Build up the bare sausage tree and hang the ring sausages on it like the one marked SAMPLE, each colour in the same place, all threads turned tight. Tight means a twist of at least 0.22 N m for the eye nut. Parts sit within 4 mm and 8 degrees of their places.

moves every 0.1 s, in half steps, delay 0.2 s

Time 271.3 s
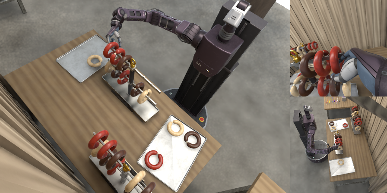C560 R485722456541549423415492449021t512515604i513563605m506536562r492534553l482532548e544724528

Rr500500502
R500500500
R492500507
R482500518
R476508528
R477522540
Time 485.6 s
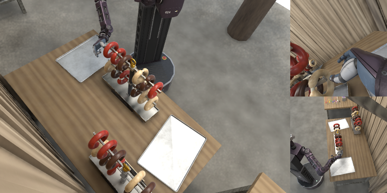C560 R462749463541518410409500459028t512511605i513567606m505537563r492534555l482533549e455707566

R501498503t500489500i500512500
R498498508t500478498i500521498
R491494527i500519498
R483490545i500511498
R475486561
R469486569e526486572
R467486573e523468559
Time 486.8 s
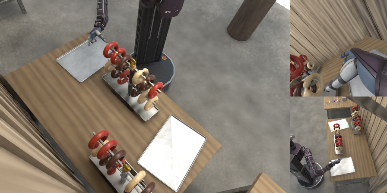C560 R453745485541518410409500459061t512489603i513589604m505537563r492534555l482533549e461697583

hold
hold
hold
hold
hold
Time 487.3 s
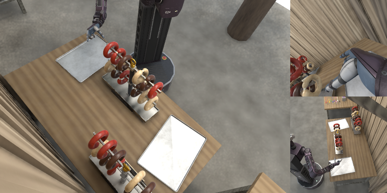C560 R450744490541517410409500459061t512489603i513589604m505537563r492534555l482533549e462690584

hold
hold
hold
hold
hold
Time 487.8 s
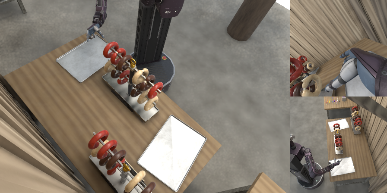C560 R450744490541517410409500459061t512489603i513589604m505537563r492534555l482533549e462690584

hold
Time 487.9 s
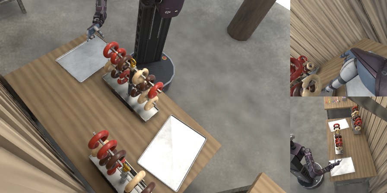C560 R450744490541517410409500459061t512489603i513589604m505537563r492534555l482533549e462690584

hold
hold
hold
hold
hold
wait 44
done
